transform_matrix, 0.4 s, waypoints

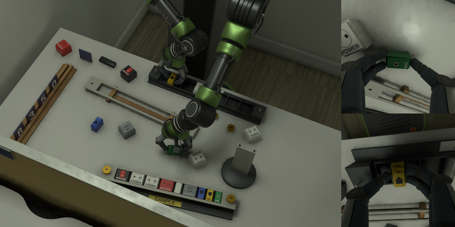R 224 -16 42, 2 2 -100, 11 99 2, 26, tips 0 -21 146, 12 22 146, -12 22 147. L 508 78 36, 0 0 -100, 26 -96 0, 42, tips 0 30 146, 12 -29 147, -12 -29 147. Base. Camera 1329 261 1543, -53 -13 -84, -30 95 4
right matrix: -0.993 0.114 0.019 0.224 0.115 0.993 0.017 -0.016 -0.017 0.019 -1.000 0.042; gripper: 0.026; thumb: 0.000 -0.021 0.146; index: 0.012 0.022 0.146; middle: -0.012 0.022 0.147
left matrix: 0.965 0.262 0.000 0.508 0.262 -0.965 -0.003 0.078 0.000 0.003 -1.000 0.036; gripper: 0.042; thumb: 0.000 0.030 0.146; index: 0.012 -0.029 0.147; middle: -0.012 -0.029 0.147
base: 0.000 0.000 0.000

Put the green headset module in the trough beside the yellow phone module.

right matrix: -0.993 0.114 0.019 0.224 0.115 0.993 0.016 -0.016 -0.017 0.019 -1.000 0.042; gripper: 0.060; thumb: 0.000 -0.039 0.146; index: 0.012 0.038 0.146; middle: -0.012 0.038 0.147
left matrix: 0.965 0.262 0.001 0.508 0.262 -0.965 -0.002 0.078 0.000 0.002 -1.000 0.036; gripper: 0.025; thumb: 0.000 0.014 0.141; index: 0.012 -0.016 0.144; middle: -0.012 -0.017 0.144
